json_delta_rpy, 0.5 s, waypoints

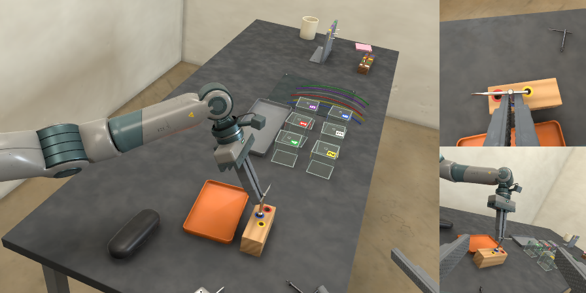R 530 -498 233, 60 80 -7, 77 -56 31, 128. L 735 -216 101, 8 -49 -87, -98 -21 2, 6. Camera -4 -499 791, 72 39 -58, 53 -85 9

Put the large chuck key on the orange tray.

{"right": {"position": {"x": 0.0, "y": -0.1, "z": -0.1}, "rotation": {"roll": -0.1, "pitch": 0.0, "yaw": 0.0}}, "left": {"position": {"x": -6.8, "y": 34.9, "z": 45.3}, "rotation": {"roll": 4.0, "pitch": 0.5, "yaw": -0.5}, "grip": 0.03}}
